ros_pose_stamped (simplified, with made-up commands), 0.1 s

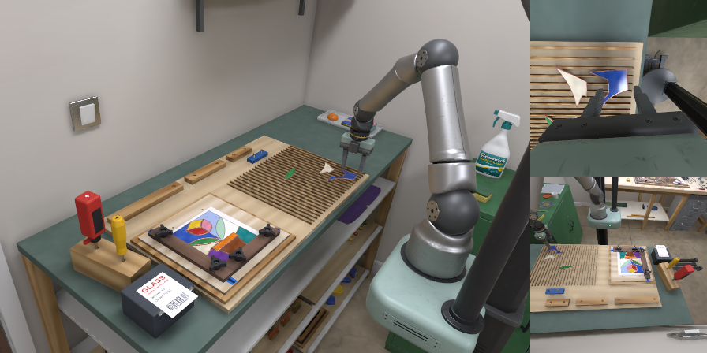R 427 -327 70, 0 0 -100, -99 -11 0, 54. Base. Camera -21 929 762, 47 -72 -51, -80 -59 8
pose: {position: {x: 0.4266, y: -0.3269, z: 0.0703}, orientation: {x: 0.744, y: -0.668, z: -0.001, w: 0.000}}
gripper: {position: 0.0538}
base: {forward: 0.0000, left: 0.0000, turn_left: 0.000}

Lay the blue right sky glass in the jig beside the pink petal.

pose: {position: {x: 0.4263, y: -0.3299, z: 0.0664}, orientation: {x: 0.745, y: -0.667, z: 0.002, w: 0.003}}
